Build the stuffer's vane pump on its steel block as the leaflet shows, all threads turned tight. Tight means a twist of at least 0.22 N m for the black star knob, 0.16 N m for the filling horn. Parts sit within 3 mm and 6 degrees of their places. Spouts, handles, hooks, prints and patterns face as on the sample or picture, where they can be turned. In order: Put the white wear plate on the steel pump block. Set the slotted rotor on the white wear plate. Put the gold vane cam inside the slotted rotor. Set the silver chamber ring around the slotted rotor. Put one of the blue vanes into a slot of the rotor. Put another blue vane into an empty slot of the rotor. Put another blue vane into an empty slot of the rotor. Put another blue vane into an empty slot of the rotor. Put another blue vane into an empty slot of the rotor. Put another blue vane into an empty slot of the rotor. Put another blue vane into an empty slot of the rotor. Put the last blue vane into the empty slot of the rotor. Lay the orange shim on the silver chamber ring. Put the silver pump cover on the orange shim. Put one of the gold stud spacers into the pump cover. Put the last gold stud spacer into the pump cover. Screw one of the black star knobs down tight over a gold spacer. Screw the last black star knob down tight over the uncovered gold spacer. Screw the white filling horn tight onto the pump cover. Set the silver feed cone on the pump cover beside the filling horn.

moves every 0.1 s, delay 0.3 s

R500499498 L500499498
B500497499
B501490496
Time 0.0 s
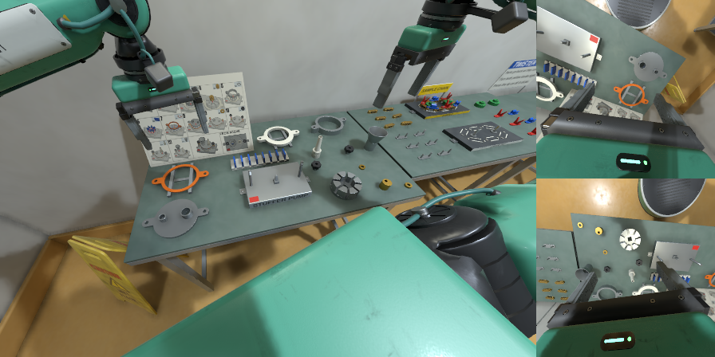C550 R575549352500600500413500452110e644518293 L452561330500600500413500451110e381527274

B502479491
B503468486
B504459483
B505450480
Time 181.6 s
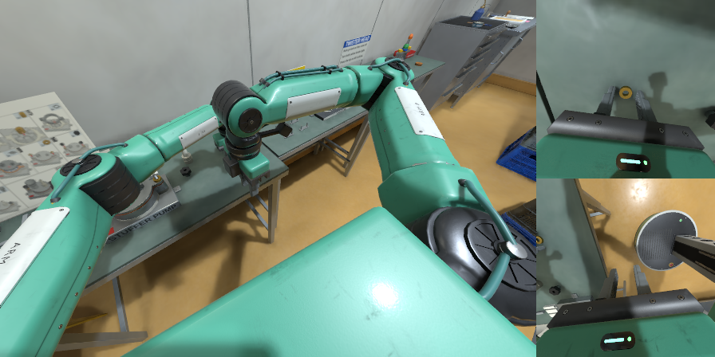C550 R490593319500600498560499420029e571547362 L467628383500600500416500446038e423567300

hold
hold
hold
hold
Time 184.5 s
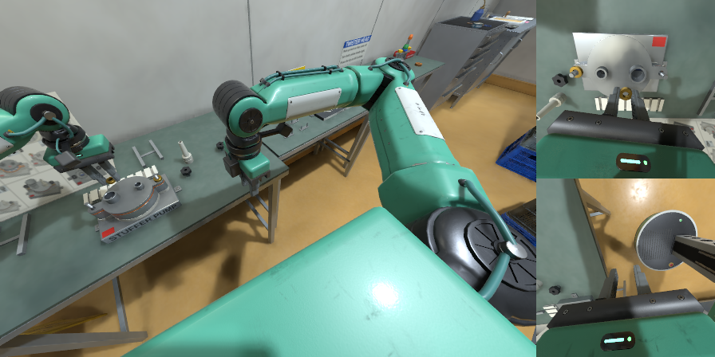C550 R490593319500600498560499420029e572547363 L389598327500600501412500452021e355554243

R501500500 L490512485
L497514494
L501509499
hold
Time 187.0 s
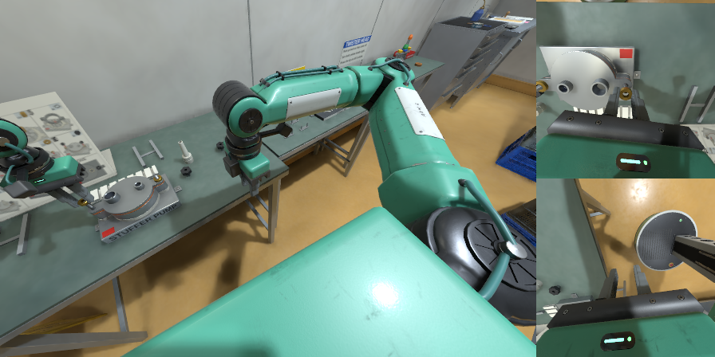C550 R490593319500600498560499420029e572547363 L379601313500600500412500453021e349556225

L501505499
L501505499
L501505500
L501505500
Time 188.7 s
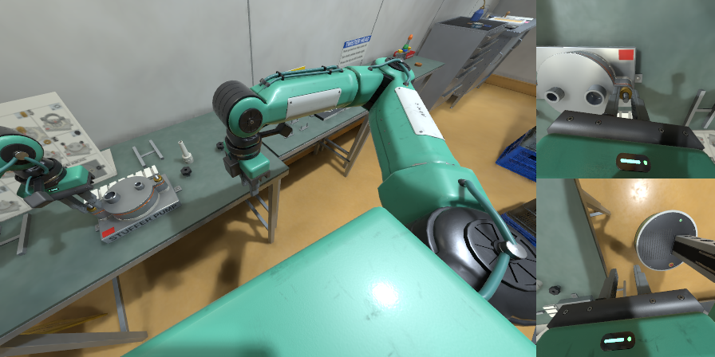C550 R490593319500600498560499420029e571547363 L379609313499600501412499453022e349559225

hold
R497501506500497500518 L501491500
R494503514500493500500 L501481500
R489506524500488500500 L502465504500495500500
R485508532500484500500 L503457509500488500500
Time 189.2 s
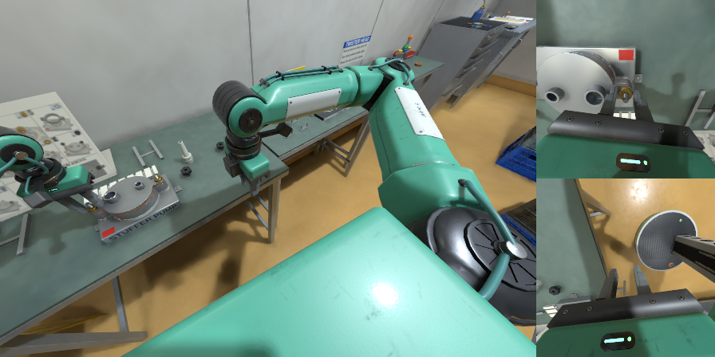C550 R490593319500600498560499420029e572547363 L379609313499600501412499453030e349559225

R482509537500482500500 L507466519500474500500e507483524
R482509539500482501500e496506501 L509485529500461500517
R482509538500482501500 L511501534500455500500
R482508538501482501500 L511507535501454500500
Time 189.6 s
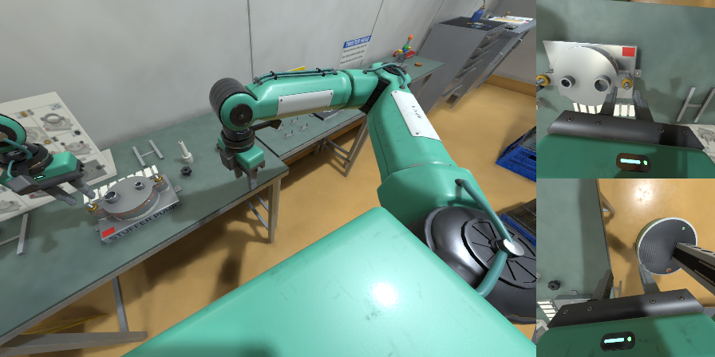C550 R486596328500600498572499430047e571550363 L380597315499600501416500446030e350555227

R482509538501481500500 L511509534501453500500
R482509538501482500500 L510509533501453500500
R482509537501482500500 L511510532501453500500
R481509537501482501500 L513510532501454500500
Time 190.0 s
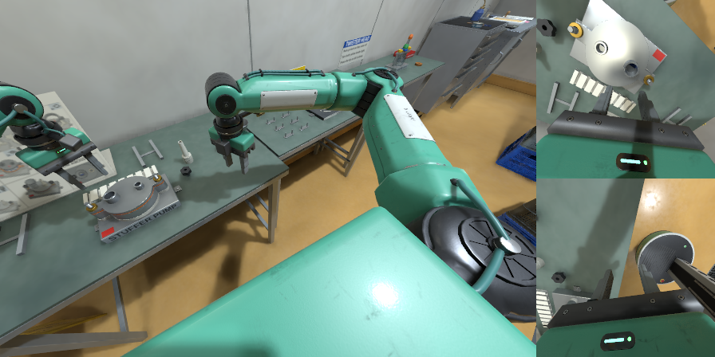C550 R478600344500600498587499451047e568552363 L384594328499600500460500408047e354552240

R481508538501481501500e482504502 L516510529501453500500
R481508538500481501500e480502502 L519509526501453500500
R482508538501482500500e478502501 L524509521501453500500
R481509537501482500500e476504500 L528510517500454500500
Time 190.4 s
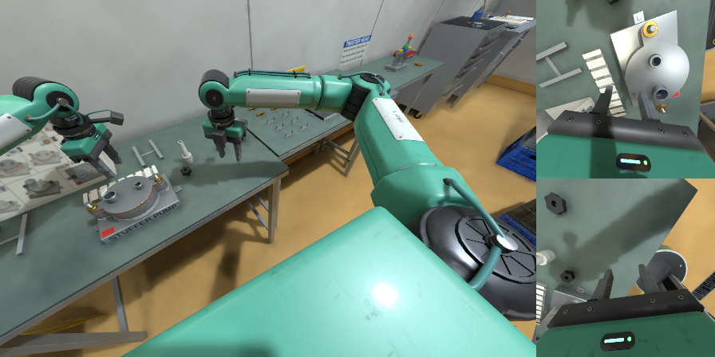C550 R470604360500600498597500476047e562555364 L388599342500600500526500404047e360554253

R481508537501482500500e474503500 L532510514500453500500
R481508538500482501500 L534509512501453500500e516503521
R481508538501482501500 L535509510501453500500
R481509536501481501500 L535508510500453500500
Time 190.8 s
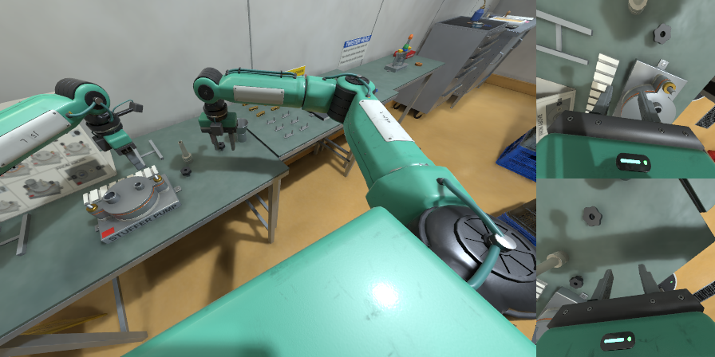C550 R462609376500600498600500502047e554556364 L397603352500600500581500441047e367556264

R484513531501482500500 L535510511500454500500
R487517525501484500500 L534510511500454500500
R493519514501488500500 L530514509500459500500
R497517505501492501500 L526518507500466500500
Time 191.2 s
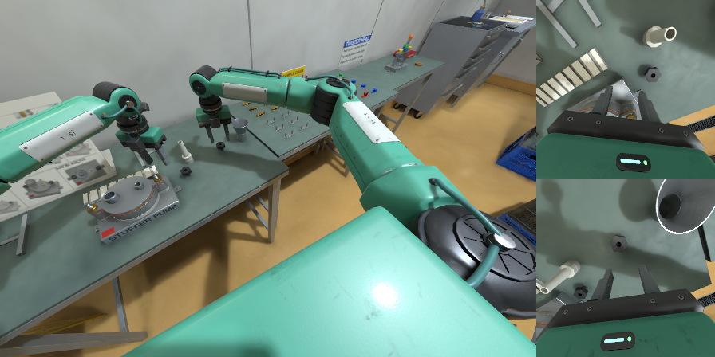C550 R455613392500600498596501528047e543558363 L411608357500600500600500504047e374557271

R499509500 L515519504501479500500
L506517501501491500500
R500499498500500500500 L501511498
L500504498500500500500
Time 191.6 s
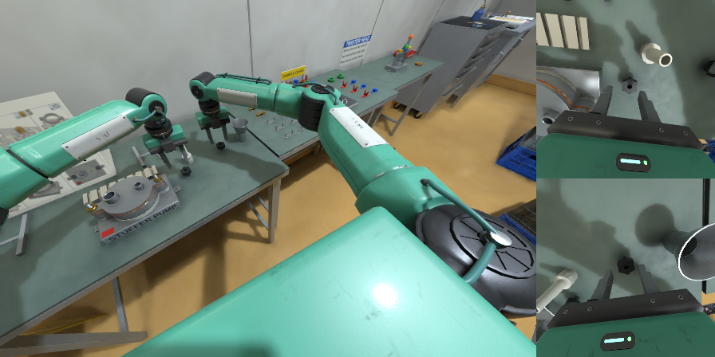C550 R451621399500600498589501545047e536561362 L424614361500600499581500558047e381560278

hold
hold
hold
hold
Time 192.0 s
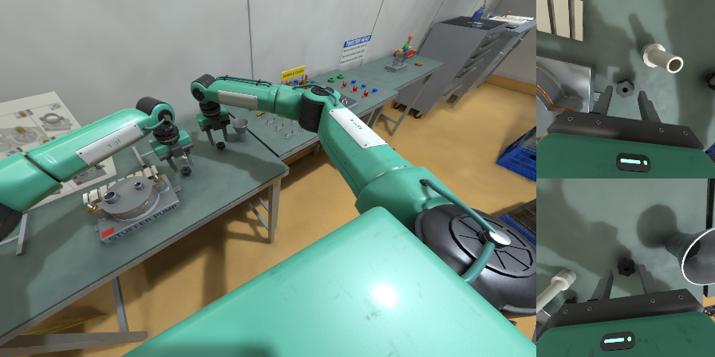C550 R451622399500600498589501546047e536562362 L425619362500600500576500565047e382563279

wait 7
L500502498
L500506498
L500510498
L500511499
L500510499
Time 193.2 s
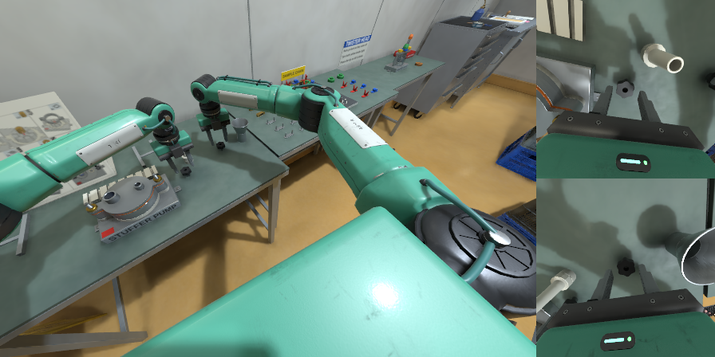C550 R451622399500600498589501546047e536562362 L425620362500600500576500565047e382563279

L500508499
hold
hold
hold
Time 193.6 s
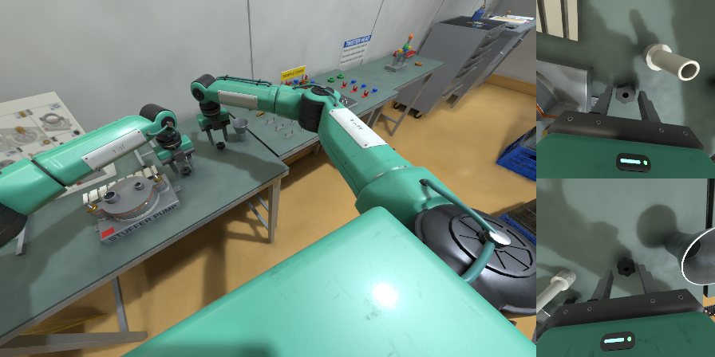C550 R451622399500600498589501546047e536562362 L425624362500600500576500565047e382565279

L500499499500500500460
L500499499500500500460
L501499499500500500460
L501499499500500500490
L500499499500500500490
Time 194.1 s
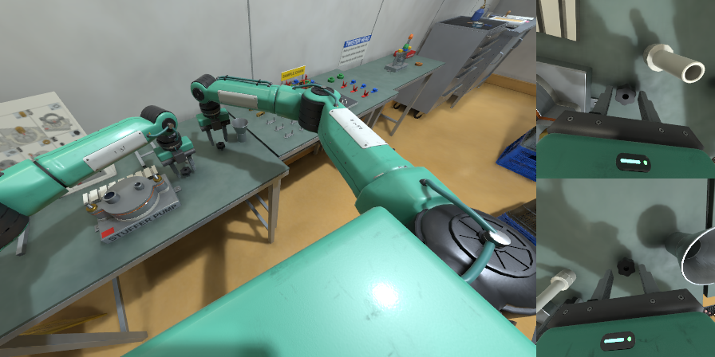C550 R451622399500600498589501546047e536562362 L425625362500600500576500565046e382566279

L500499498500500500490
hold
hold
L500499499
hold
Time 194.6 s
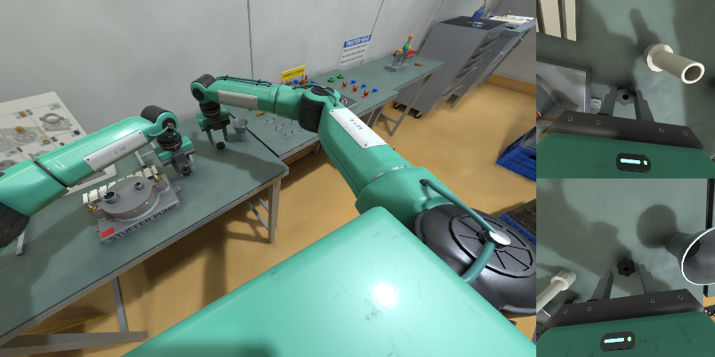C550 R451622399500600498589501546047e536562362 L425625362500600500576500565032e382566279

hold
L500491499500499500500
L500480499500497500500
L500464499501494500500
L499454498500491500500
R501498499 L494449493500488500500
L489453486500485500500
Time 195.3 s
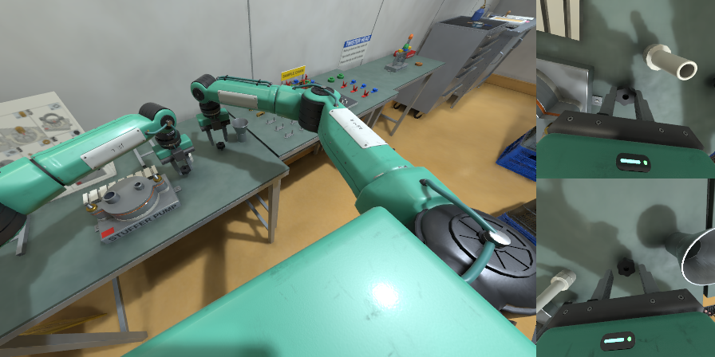C550 R451622399500600498589501546047e536562362 L425621362500600500575500566032e382564279

L480465478500483500500
L474477471500482500500
L469487467499481500500
L468491466499481500500
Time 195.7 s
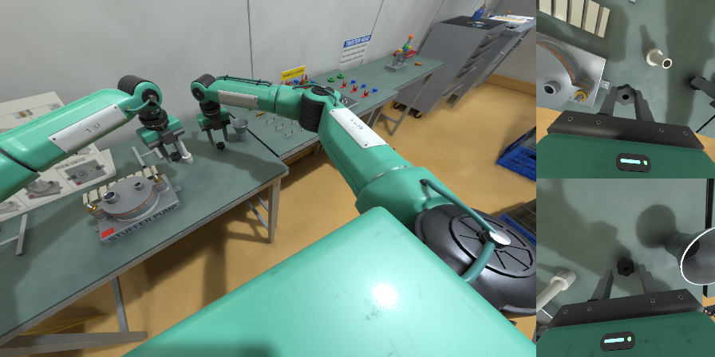C550 R451622399500600498589501546047e536562362 L422603359500600500563500577032e379555276

L468493466499481500500
L469493465500481500500
L469493465500482500500e477498464
L469493465500482500500e479495463
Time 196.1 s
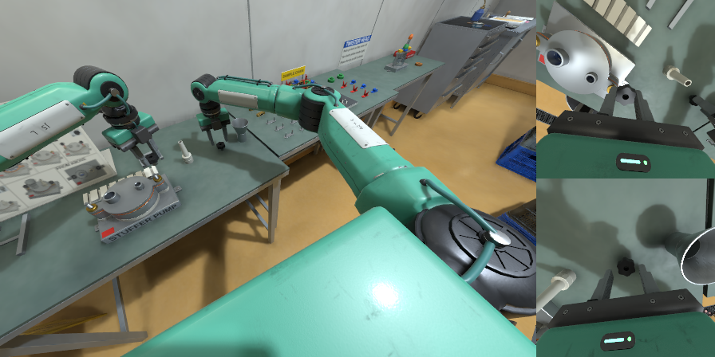C550 R451622399500600498589501546047e536562362 L411596347500600500540500591032e368552264

L469493466499481500500e482497465
L469493466499481500500
L469493466499481500500
L470494467500482500500
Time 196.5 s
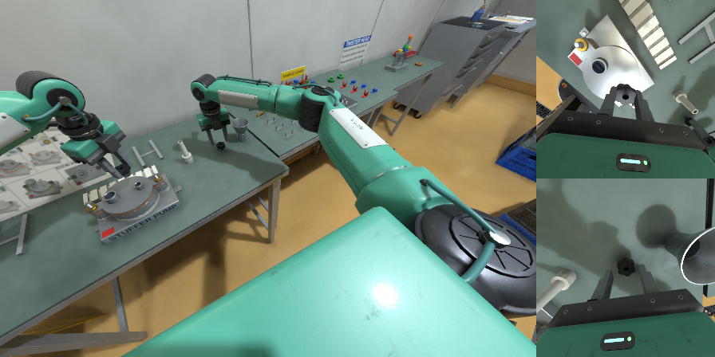C550 R451622399500600498589501546047e536562362 L398593332500600501515499599032e358551248

L475500472500483500500
R501499499 L481508478500485500500
L490514488499489500500
L497514495500493500500
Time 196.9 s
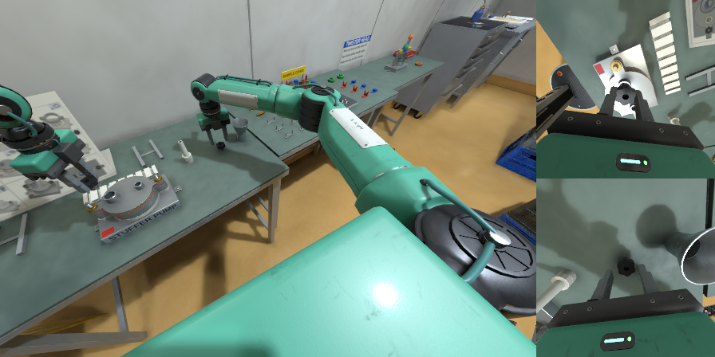C550 R451622399500600498589501546047e537562362 L385591319500600500487500599032e352551232

L501509499500496501500
hold
hold
hold
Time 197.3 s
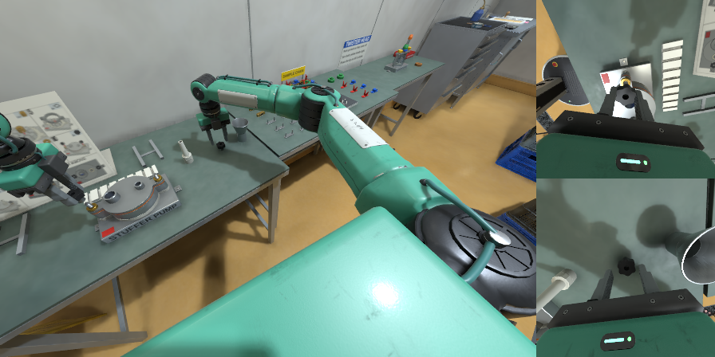C550 R451622399500600498589501546047e537562362 L379596313501600500471500596032e349553225

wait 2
L502499500
hold
L502499500
hold
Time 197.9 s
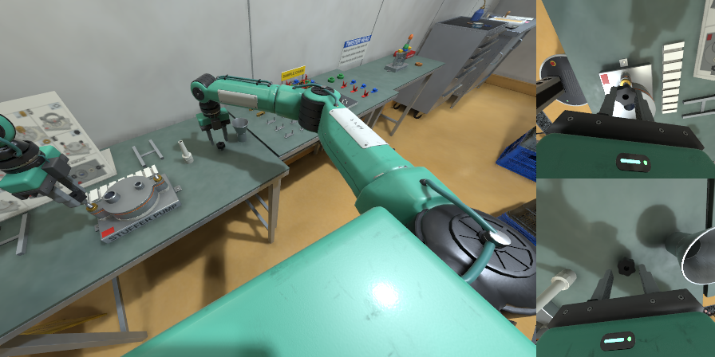C550 R451622399500600498589501546047e536562362 L379597313500600500469500595032e349554225

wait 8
L501500499
L501501499
L501502499
L501502499
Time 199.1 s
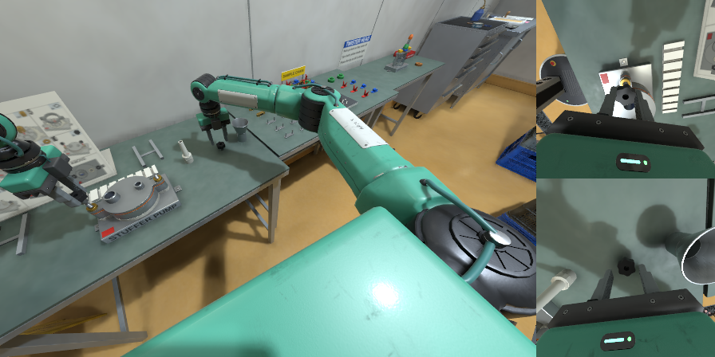C550 R451622399500600498589501546047e536562362 L380597313500600500469500595032e349554225

L501503500
L501504500
L501505499
L501505499
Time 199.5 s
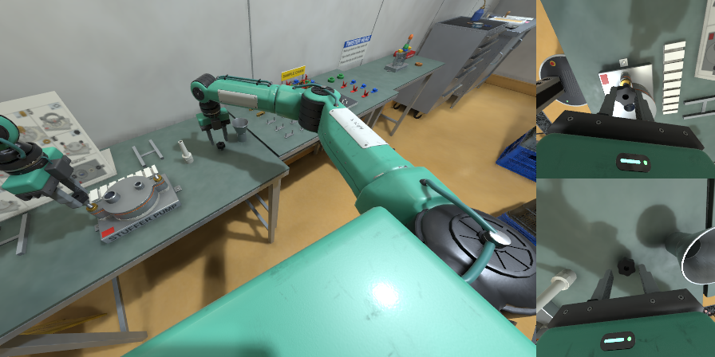C550 R451622399500600498589501546047e536562362 L380598313500600500469500595032e349554225

L501505499
L501505499
hold
hold
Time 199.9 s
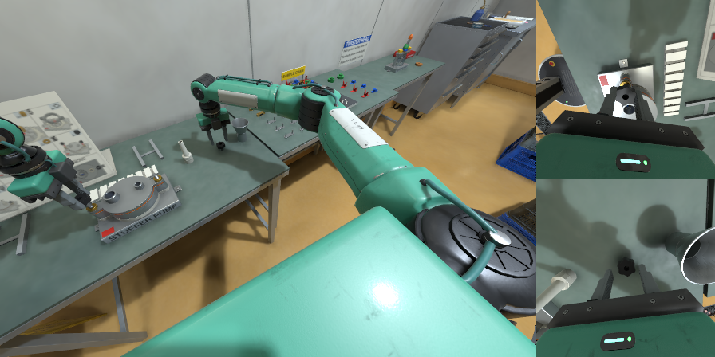C550 R451622399500600498589501546047e536562362 L380600313500600500469500595032e349555225

L501501500500517500500
L501501500500534500500
L501501500500549500500e500500503
L501501500500556500500
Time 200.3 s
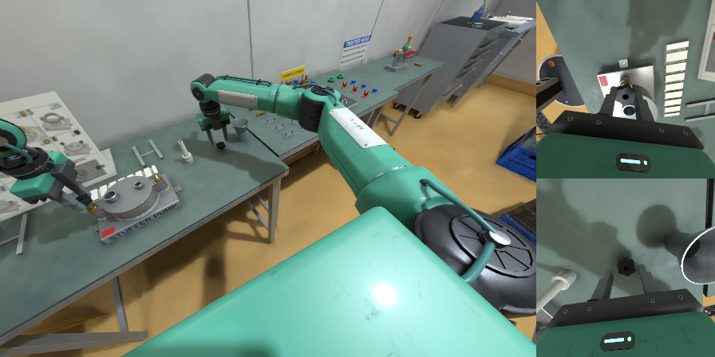C550 R451622399500600498589501546047e536562362 L380601313500600500471500596032e349556225

L501501500500561500500
L501501500500561500500
L502501500500562500500e500501503
L502501500500562500500
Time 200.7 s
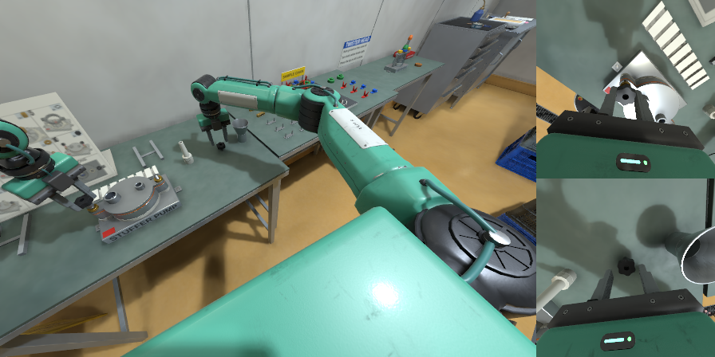C550 R451622399500600498589501546047e536562362 L379602313500600500540500592032e349556225

L502501500500562500500
L502501500500562500500
L502501500500561500500e500501502
L502501500500562500500
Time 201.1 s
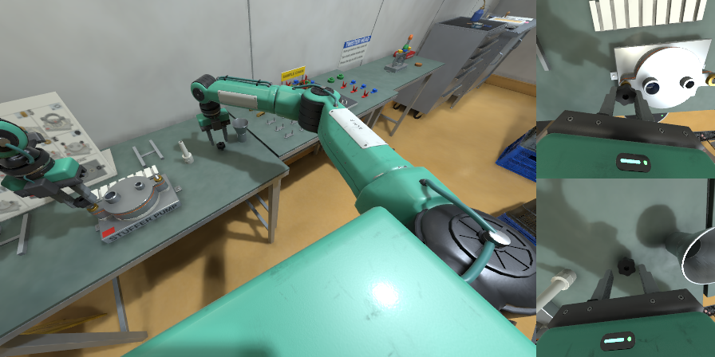C550 R451622399500600498589501546047e536562362 L380602313500600500596500528032e349556225

L502501500500562500500
L502501500500562500500
L502501500500562500500e500500502
L502501500500562500500
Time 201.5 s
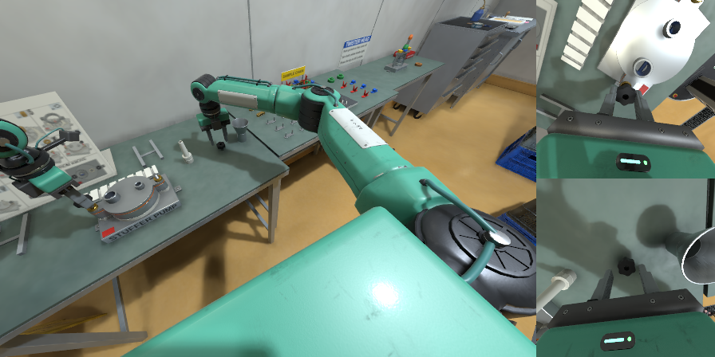C550 R451622399500600498589501546047e536562362 L380601313500600500583500445032e349556225

L502501499500562500500
L502501499500562500500
L502501499500561500500
L502501500500562500500e501501504
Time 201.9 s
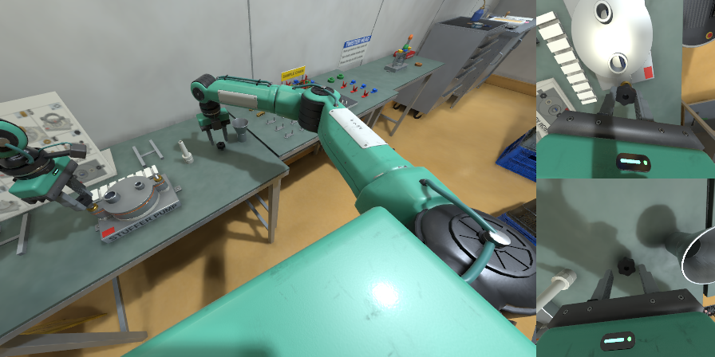C550 R451622399500600498589501546047e536562362 L380601313500600500511500401032e349556225

L502501500500562500500
L501501500500562500500
L501501500500562500500
L501501499500559500500e500499501
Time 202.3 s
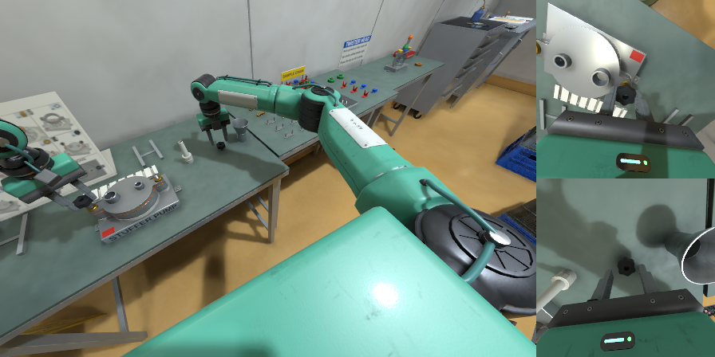C550 R451622399500600498589501546047e536562362 L380602313500600500431500427032e349557225

L501501500500545500500
L501501500500527500500
L501501500500512500500
L501501500500505500500
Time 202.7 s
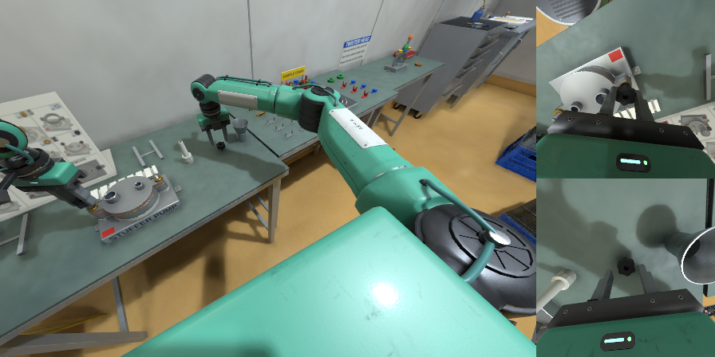C550 R451622399500600498589501546047e536562362 L379602313500600500400500502032e349557225

hold
hold
L501499500
hold
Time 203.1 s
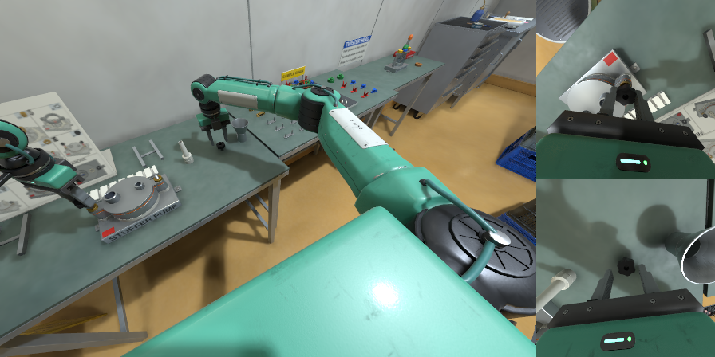C550 R451622399500600498589501546047e536562362 L379602313500600500402500519032e349557225

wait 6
L501499499500500500512
hold
hold
hold
hold
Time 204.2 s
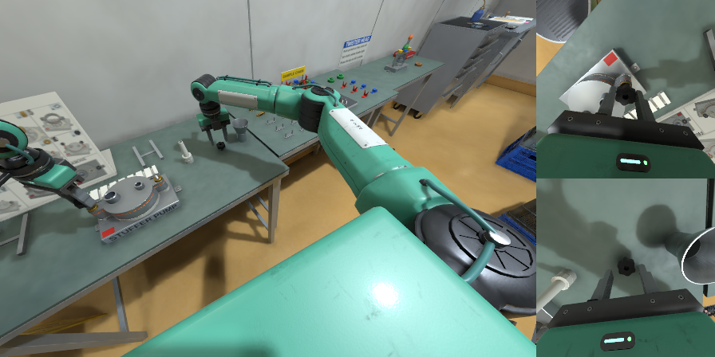C550 R451622399500600498589501546047e536562362 L380602313500600500402500519044e349557225

L501499500500490500500
L501501500500473500500
L502501500500457500500
L502500499500447500500
L501499499500441500500
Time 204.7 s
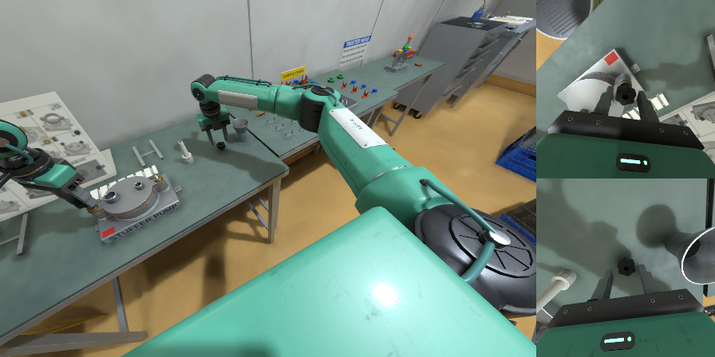C550 R451622399500600498589501546047e536562362 L380602313500600500400500509044e349557225

L501499499500438500500e500498502
L501499499500439500500
L501499499500439501500
L501499500500439500500
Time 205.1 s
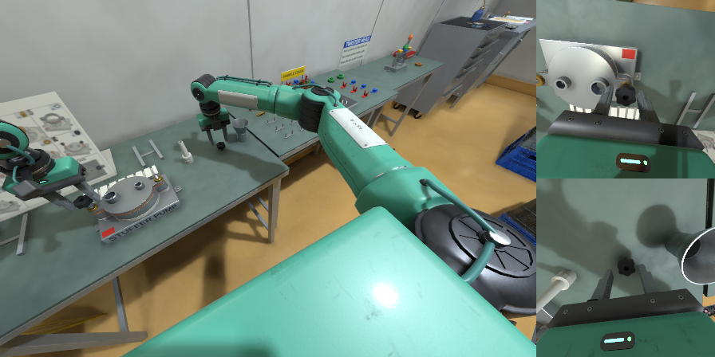C550 R451622399500600498589501546047e536562362 L380602313500600500423501437044e349558225

L501499500500439500500
L501499499500439500500e500497502
L501499499500439500500
L501498499500439500500
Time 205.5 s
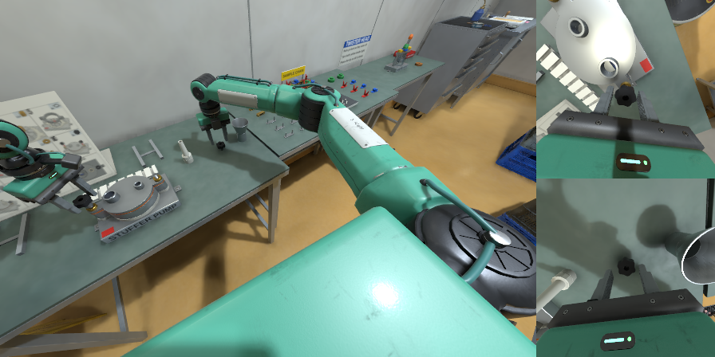C550 R451621399500600498589501546047e536562362 L380602313500600500498500400044e349557225

L501499499500438500500
L501499500500438500500
L501499500500439501500
L501499499500439501500e500498502
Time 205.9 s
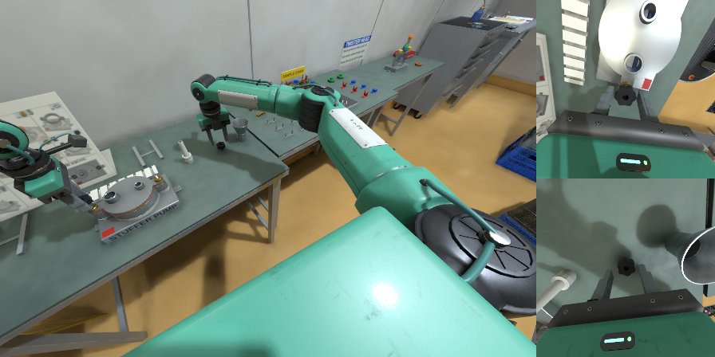C550 R451622399500600498589501546047e536562362 L380602313500600500576500435044e349556225

L502499499500439500500
L502499499500438500500
L501499500500438500500
L501499500500438500500e500499502
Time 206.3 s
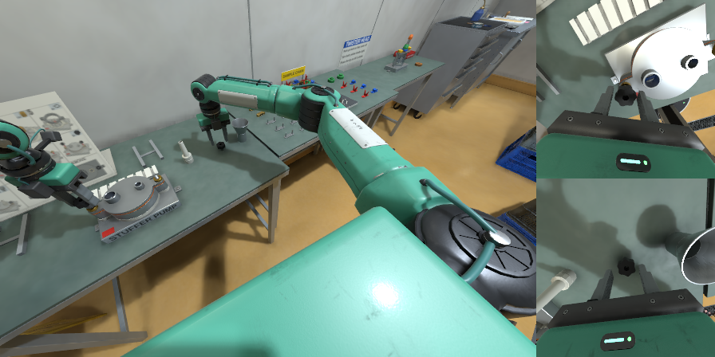C550 R451622399500600498589501546047e536562362 L380602313500600500599500516044e349557225

L501499499500439500500
L501499499500439500500
L501499499500439500500
L501499500500450500500
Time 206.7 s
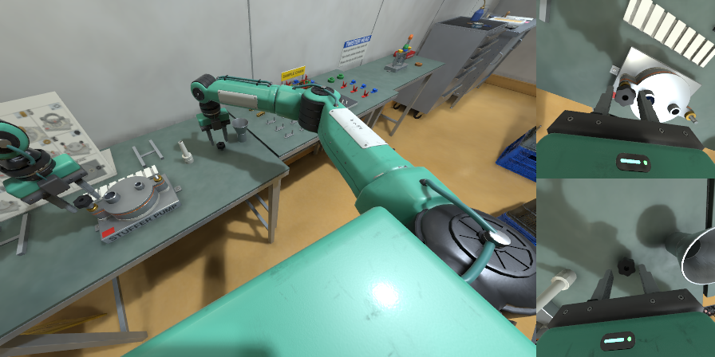C550 R451622399500600498589501546047e536562362 L380602313501600500550499586044e349557225

L501499500500467500460e500498504
L501499499499483500460
L501498499500493500460
L501498499500499501490
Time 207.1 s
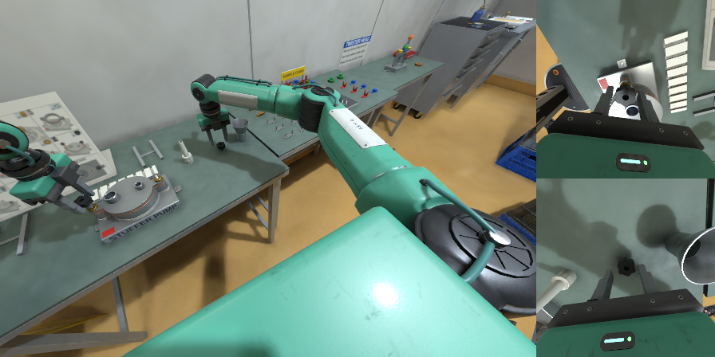C550 R451622399500600498589501546047e536562362 L380602313501600501476499597044e349557225

L501498499500501501490
L501498499500511500490
L501498499500527500500
L501499499500543500500
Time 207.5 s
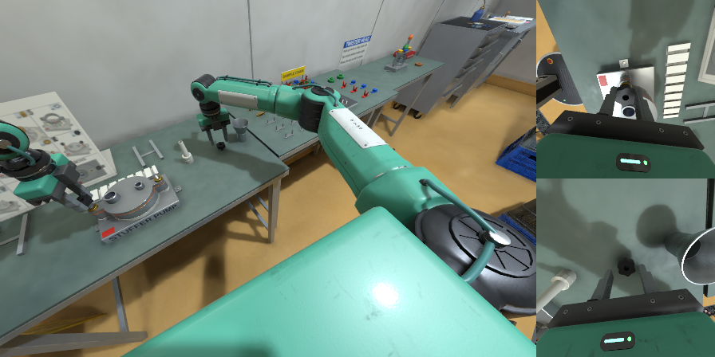C550 R451622399500600498589501546047e537562362 L380603313500600500467500594032e349556225

L501499499500553500500
L501499500500559500500
L501499500500561500500e500499503
L501499500500561500500
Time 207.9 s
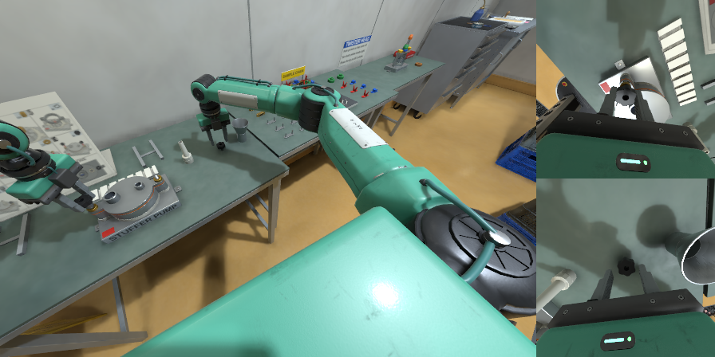C550 R451622399500600498589501546047e536562362 L380603313500600500510500600032e349557225

L501499500500562500500
L501499500500562500500
L501499500500561500500
L501499500500561500500e500499502
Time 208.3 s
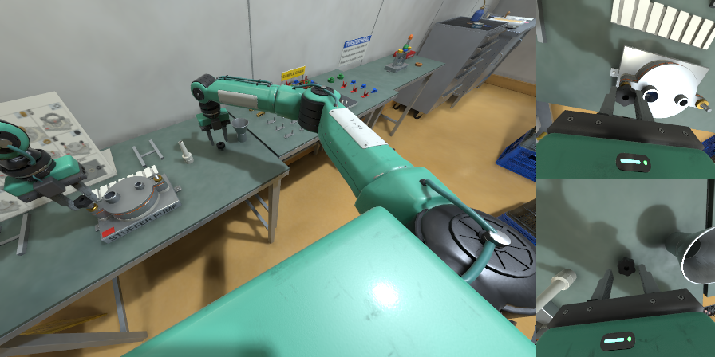C550 R451622399500600498589501546047e536562362 L380602313500600500582500557032e349556225

L501499500500561500500
L502499500500561500500
L502499500500561500500
L502499500500562500500
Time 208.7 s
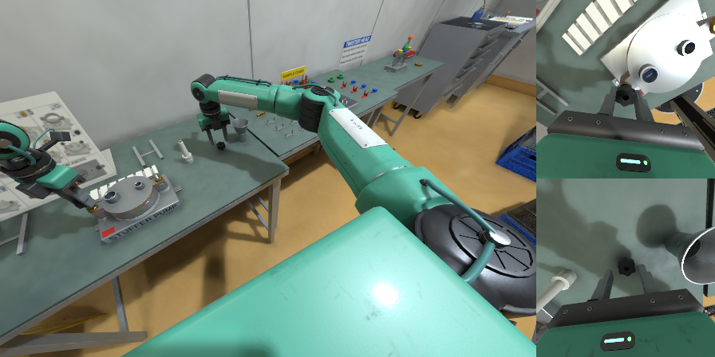C550 R451622399500600498589501546047e536562362 L380602313500600500596500473032e349557225

L502499500500562500500e500498502
L502499500500562500500
L502499500500562500500
L502498499500561500500
